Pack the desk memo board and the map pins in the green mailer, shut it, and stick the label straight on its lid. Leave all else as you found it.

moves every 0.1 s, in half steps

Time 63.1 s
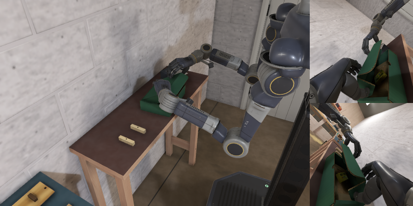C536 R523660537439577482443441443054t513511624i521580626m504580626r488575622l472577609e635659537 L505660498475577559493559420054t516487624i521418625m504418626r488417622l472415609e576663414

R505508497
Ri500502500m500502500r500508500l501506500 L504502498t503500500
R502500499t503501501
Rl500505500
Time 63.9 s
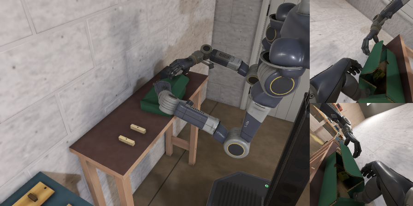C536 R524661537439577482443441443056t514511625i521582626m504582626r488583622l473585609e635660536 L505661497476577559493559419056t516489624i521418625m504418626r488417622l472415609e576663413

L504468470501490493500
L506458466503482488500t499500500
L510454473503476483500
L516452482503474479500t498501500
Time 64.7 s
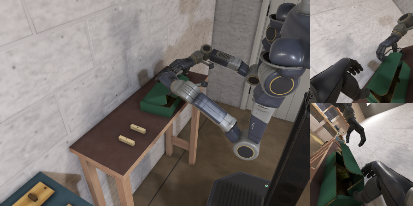C536 R524661537439577481443441443054t516512624i521582626m504582626r488583622l473585609e635660536 L513645491472580554534560428056t515489624i521418625m504418626r488417622l472415609e587665412

L548498546507466501500
Rt500499500 L537502551505468502500
L529504553506470504500
Rt500499500 L524506553504470505500
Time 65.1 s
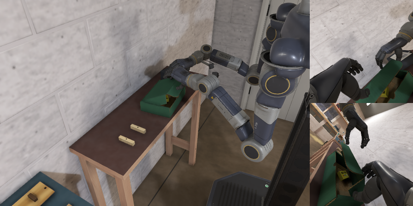C536 R524661537439577481443441443055t516512624i521582626m504582626r488583622l473585609e635660536 L521645502459577549549564441056t515489624i521418625m504418626r488417622l472415609e594666410

L523510549504472505500
R502498499i501500499 L516514543504478505500
R499492507499496498500t499500500 L509516533503486503500
R494482520501492497500 L505518520
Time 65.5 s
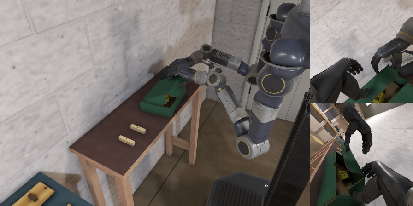C536 R524661538440578480443442442056t516511624i521582625m504582626r488583622l473585609e634659538 L525648512449574544556567452055t515488624i521418625m504418626r488417622l472415609e590665412

R482472528500486496500 L501516511500498500500
R466464531500478491500i500500501e446442584 L499510503500498500500
R455464527506476489500
R451474514514480487500 Lt502500500
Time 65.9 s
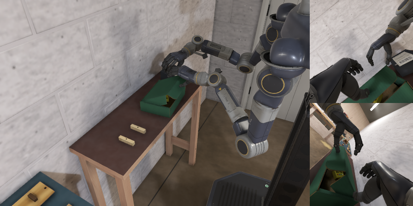C536 R517654545449582474449446433056t515511624i521582626m504582626r488583622l473585609e623647554 L525650514449574543557567452056t514489624i521418625m504418626r488417622l472415609e589666413

R457486498522488485500
R465498487529494487500
R473506484534498487500
R473508484534498484500
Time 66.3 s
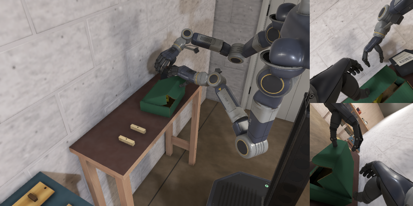C536 R509654544460591488448467421055t515511624i521582626m504582626r488583622l473585609e612637560 L525650514449574543557567452055t515488624i521418625m504418626r488417622l472415609e589666413

R472510482533498485500 L500500500t501501500
R469512481531498486500e454456506
R463516477530498488500
R451520474523500492500 Lt501501501
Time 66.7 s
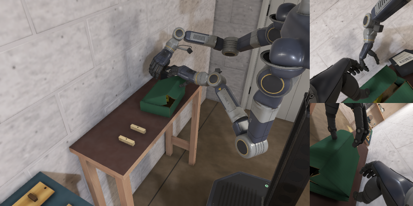C536 R502657541471595510447493415055t515511624i521582626m504582626r488583622l473585609e602627561 L525650514449574543557567452056t515489624i521418625m504418626r488417622l472415609e589666413

R439528469513500494500
R434536467505500497500
R441544468
R461548474501500502500
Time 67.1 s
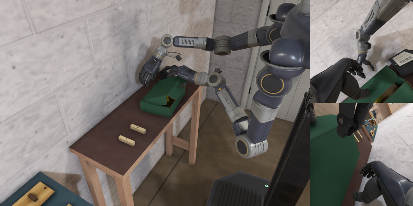C536 R488666535475595516447500415055t515511624i521582626m504582626r488583622l473585609e588623552 L525650514449575543557567452056t515489625i521418625m504418626r488417622l472415609e589666413

R480546481
R494536487
R500522491 Lt501500499
R503510497
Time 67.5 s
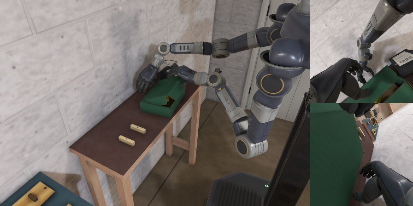C536 R485674532474595516447500415055t515511624i521582626m504582626r488583622l473585609e586625548 L525650514449574543557567452056t515489625i521418625m504418626r488417622l472415609e589666413

Lt500499499
hold
Lt500499500
hold
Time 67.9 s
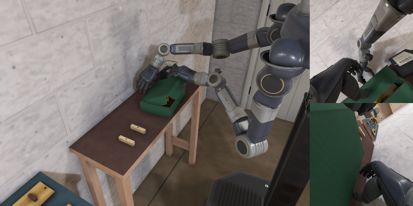C536 R485674532474595516447500415055t515511624i521582626m504582626r488583622l473585609e586625548 L525650514449574543557567452056t515489624i521418625m504418626r488417622l472415609e589666413

hold
hold
Lt500499501
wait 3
R504500498
R506502495 Lt499499500
R509504491 L497504499
R510506489500498500500 L495508498
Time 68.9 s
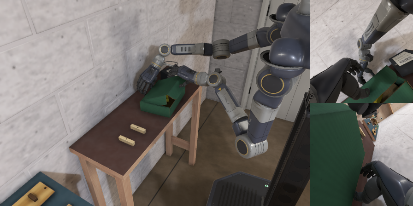C536 R486675531474595516447500415055t515511624i521582626m504582626r488583622l473585609e587626548 L525650514449574543557567452055t515488625i521418625m504418626r488417622l472415609e589666413

R509504491 L487514500
L479518503t499501499
R504504494 L474516505
R504502494t503500500 L472514506
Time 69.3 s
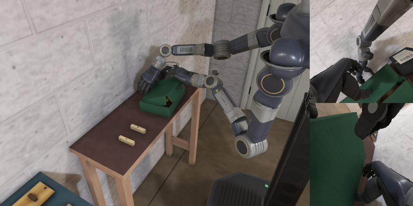C536 R486675530473595516448500415056t513511624i521582626m504582626r488583622l473585609e587627548 L521653515449575543558566452058t517491624i521418625m504418626r488417622l472415609e589665413

Ri500500499 L477510506501498502500t497497500
Rt504500500 L480506505t496495500
L486504502t496493500
Rt505500501 Lt496491500
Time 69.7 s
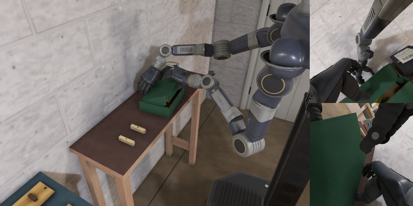C536 R486675530474595516448500415055t513512624i520582625m504582626r488583622l473585609e587627548 L518655516449575543558566453061t517494624i521418625m504418626r488417622l472415609e587665415

Lt495491500
Rt506500501i501501501 Lt495490500
Ri502501501 Lt496490500
Rt507500500 Lt496490500
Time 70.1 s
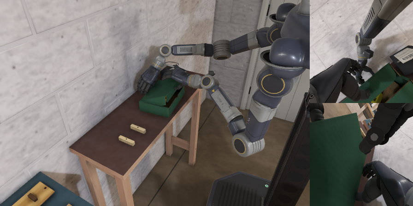C536 R486675531474595516448500415056t513511625i520583626m504582626r488583622l473585609e587627548 L518655516449575543558566453058t515491624i521418625m504418626r488417622l472415609e587665415

Lt496490500
hold
Rt507500500
Lt497493500
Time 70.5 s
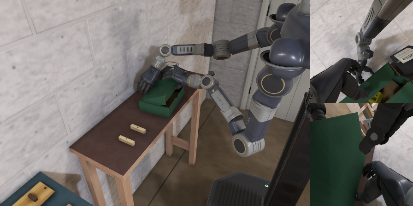C536 R486675531473595516448500415056t514511624i521583626m504582626r488583622l473585609e587627548 L518655516449575543558566453055t514488624i521418625m504418626r488417622l472415609e587665415

Rt507500500
hold
Rt507500500
Ri501499500 Lt497495500
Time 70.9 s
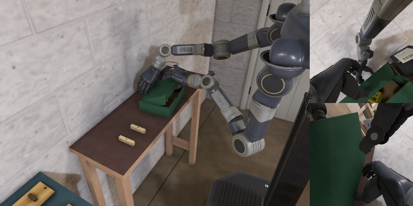C536 R486675531473595516448500415055t514512624i521583626m504582626r488583622l473585609e587627548 L518655516449575543558566453054t515487624i521418625m504418626r488417622l472415609e587665415

Rt508500500 L495502498498500501500
Ri501499499 L493506499497500497500t497496500
L491510500491500491500
Rt508499500 L487516501485500483500t498497500
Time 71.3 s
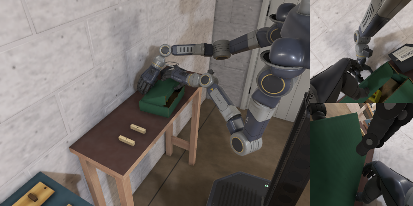C536 R486675531473595516448500415055t515512624i521582625m504582626r488583622l473585609e587627548 L518656516454580539562560449054t515486624i521418625m504418626r488417622l472415609e585665416

L488520503482502480500t498498500
L490524502482502480500
L494526501485500483500
Ri502501501 L499526498490500487500t497495500
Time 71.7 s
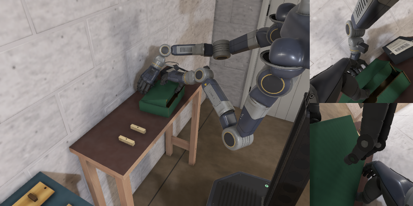C536 R486675531473595516448500415055t515511624i521581625m504582626r488583622l473585609e587627548 L518662517467590528569543442058t516490625i521418625m504418626r488417622l472415609e578663421

L501524497490500489500
Ri501501501 L503522497491500491500
L503516497490500489500t497493500
L501510497486500484500t496492500
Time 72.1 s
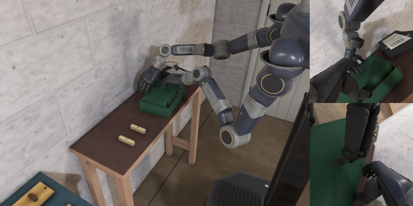C536 R486675530474595516448500415056t517511624i522583626m504582626r488583622l473585609e587627548 L519666516477595520573531439057t515490625i521418625m504418626r488417622l472415609e576662423

R506504495t506500501 L498506501482500480500
Rt505500501 L496502502480502476500t497492500e448474535
L496502502477502475500
Rt504500500i500499499 L498508501476500472500t499494499i500502500m500501500r500506500l500506500
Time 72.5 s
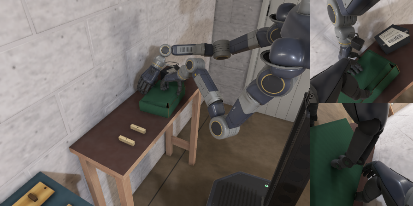C536 R486675530473595516448500415057t517510625i522583626m504582626r488583622l473585609e587627548 L519666516493600506576509436059t514492625i522418625m504417625r488418622l472416609e567658431

L498516501476500472500t501487499i499506500m500503500
L498518501480502476500t502478497i499512499m500506499
Rt503501500 L500514500485500483500t502475496i499513499m500507499
L504506498490500489500t500507500i500497500m500498500r500495500l500495500
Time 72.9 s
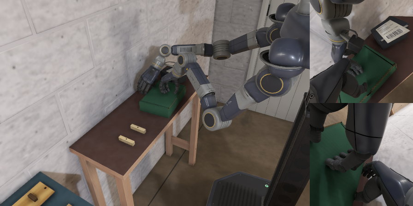C536 R486675530474595516448500415056t517511625i521582625m504582626r488583622l473585609e587627549 L519669516508600494576490436030t516470622i521427624m504423624r488423622l472421609e561652437

Rt502501500 L505504497t499516502i500490501m500495501r500494500
Rt501501500 Li501488501l500495500
Ri500501501 Li501490501m500497501
Rt501501500 Li501490500
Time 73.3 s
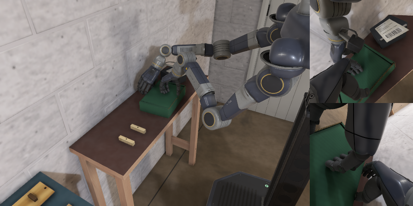C536 R487675530474595516448500415056t516511625i521582625m504582626r488583622l473585609e588627549 L519669515509599493576488436054t515488625i521420625m504418625r488417622l472415609e560652438

Li500491500m500498501
R502496499t499508500i500492500m500492500r500493500l500493500 L501498497500502500500i500492500
R501482502500502500500t499512500i500489500m500488500r500488500l500488500e497488508 L499488494501506502500
R501460506498504501500t499512500i500488500m500487500r500488500l500489500 L499474487503510503500
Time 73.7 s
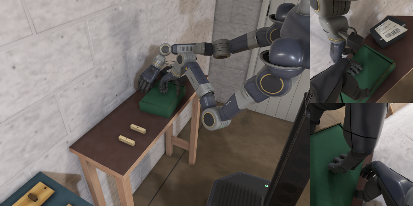C536 R486673531474595516447500415039t515520625i521574626m504573626r488574622l473575609e588626549 L519667515508599493574489434059t515489625i521412625m504417626r488417622l472415609e560652438

R503438516496508502500t500510500m500494500r500495500l500495500 L497456479505514506500i500504500m500500499
R516434519494514501500t500503500i500494500m500496500r500495500l500495500 L494454472506518508500i500506500m500501499
R536444521487520501500t500503500r500496500 L490462469507520506500
R550458523483524501500t500508498i500493499m500496499 L486472469503518503500
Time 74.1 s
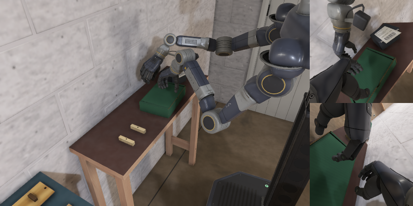C536 R492660535475596512437493423026t515526625i521567626m504567626r488568622l472569609e592625555 L516659509503600497565496424056t515489625i521417625m504417625r488417622l472415609e559652434

R561472522481526502500t500502500i500499500m500499500 L484480470503518501500
R567478522477526502500e573536528 L481484469503518501500
R567478522477528502500i500502500 L481484469503518501500
R567476522478528501500t500499500 L481484469501518502500
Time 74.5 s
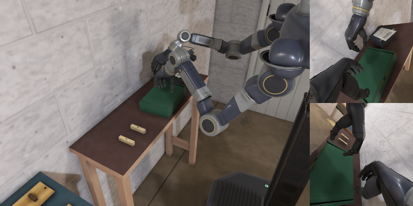C536 R506655540474597501423480440023t515528625i521566626m504566626r488567622l472569609e609633561 L512655503502600498553498415056t515489625i521417625m504418625r488417622l472415609e556652431

R569478521478526501500 L480486467501518502500
R567480520477528502500 L481486469503516501500
R564482519478528501500 L482486471503516501500
R558486515482528504500 L484488474503516501500
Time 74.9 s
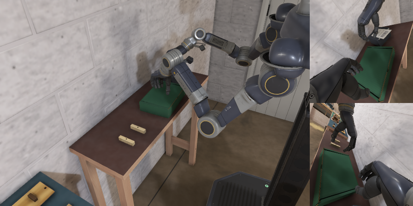C536 R521650544471595491412470462024t515527624i521566625m504566626r488567622l472569609e625643559 L507652496500600500542500409056t515489625i521417625m504418625r488417622l472415609e554651428

R549492510485530505500 L486492480501512502500
R542498505487532506500 L488494484501510502500
R537502503493532508500e544538453 L490496487500510500500
R533504500493532508500e540538444 L490498489500510500500
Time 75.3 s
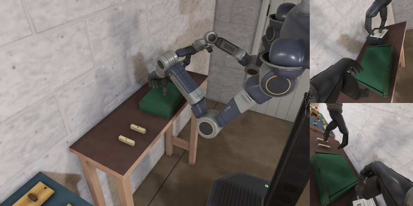C536 R529650546463592491408462488024t515527624i521566625m504566626r488567622l472569609e636652550 L505651494500600500534500406056t515489625i521417625m504418625r488417622l472415609e552650427

R533506500493534508500e534542431 L490498489500510500500
R533506500493534508500 L491498491500508500500
R533504500493532508500 L491498491500508500500
R533504500491532509500 L491496491500510500500
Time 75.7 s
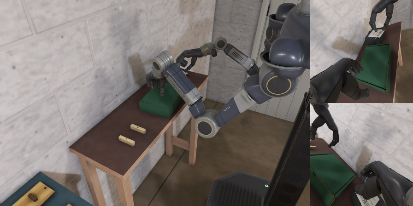C536 R536651546455589496411456514024t515527624i521566625m504566626r488567622l472569609e643661531 L502651492500600500527500404056t515489625i521417625m504418625r488417622l472415609e550649426

R533504500493534510500 L490496489500510500500
R535504499493534510500 L490498489500508500500
R534506497493534508500 L491498491500508500500
R532506498493532508500 L491498491500510500500
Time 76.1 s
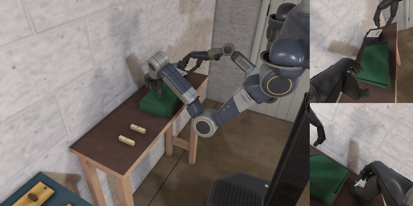C536 R543652547448585504422451539024t515527624i521566625m504566626r488567622l472569609e642665501 L500650490500600500520500402056t515489625i521417625m504418625r488417622l472415609e548647426

R530504499493530508500 L491498491500508500500
R526504499492526506500 L492498493500506500500
R520504500495520504500 L496498495500506500500
R513502500497512503500e493484457
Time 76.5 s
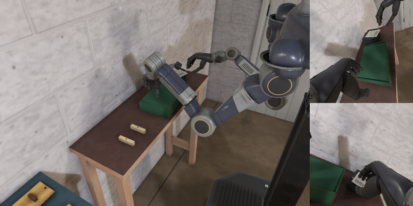C536 R548653547445583510433450555024t515527624i521566625m504566626r488567622l472569609e640660479 L498650489500600500515500401056t515489625i521417625m504418625r488417622l472415609e546646425

L500498500
hold
R502500499
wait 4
L504500500
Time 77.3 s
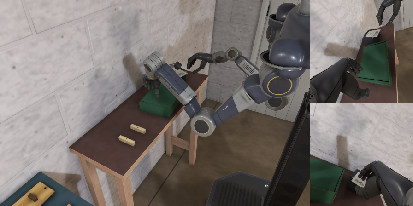C536 R548653547445583510434450556024t515527624i521566625m504566626r488567622l472569609e639659477 L498650489500600500515500401056t515489625i521417625m504418625r488417622l472415609e546646425

hold
hold
hold
R499506503503504503500
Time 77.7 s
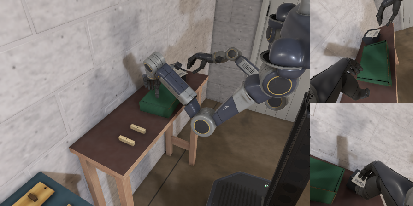C536 R548653547445583510434449556024t515527624i521566625m504566626r488567622l472569609e639659477 L498650489500600500515500401056t515489625i521417625m504418625r488417622l472415609e546646425

R495514504507508506500
R494526507512512512500
R492534510517516517500
R486540513517518518500 L502498499
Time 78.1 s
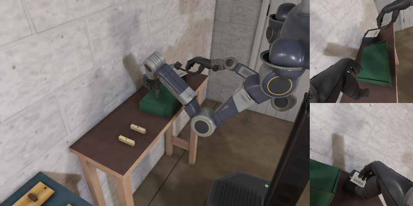C536 R545659550439576524445438556024t515527624i521566625m504566626r488567622l472569609e642655469 L498650489500600500515500401056t515489625i521417625m504418625r488417622l472415609e546646425

R485544516520516519500
R485540520520510519500
R483532525517504517500
R484518527511502510500
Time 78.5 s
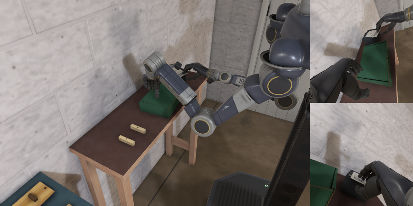C536 R541667555432563537457425550024t515527624i521566625m504566626r488567622l472569609e650658476 L498650489500600500515500401056t515489625i521417625m504418625r488417622l472415609e546646425

R484508523
R484502518501500502500
R488500517t500504500i500496500m500495500r500496500l500496500
R492498512t500505500i500495500m500494500r500495500l500495500
